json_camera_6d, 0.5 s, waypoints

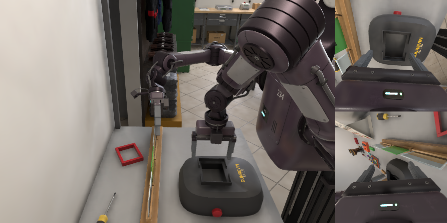R -36 60 875, 4 92 -39, -5 39 92, 97. L 143 142 783, -1 87 49, 100 2 -1, 104. Base. Camera 666, 1 -87 -49
{"right": {"position": [-0.036, 0.060, 0.875], "rotation": [-0.998, 0.021, -0.062, -0.049, 0.390, 0.920], "gripper": 0.097}, "left": {"position": [0.143, 0.142, 0.783], "rotation": [0.021, -0.487, 0.873, 1.000, 0.023, -0.011], "gripper": 0.104}, "base": [0.000, 0.000, 0.000]}

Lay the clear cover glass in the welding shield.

{"right": {"position": [-0.036, 0.043, 0.845], "rotation": [-0.976, -0.012, -0.216, -0.206, 0.364, 0.908], "gripper": 0.030}, "left": {"position": [0.143, 0.142, 0.783], "rotation": [0.021, -0.487, 0.873, 1.000, 0.024, -0.010], "gripper": 0.104}, "base": [0.000, 0.000, 0.000]}
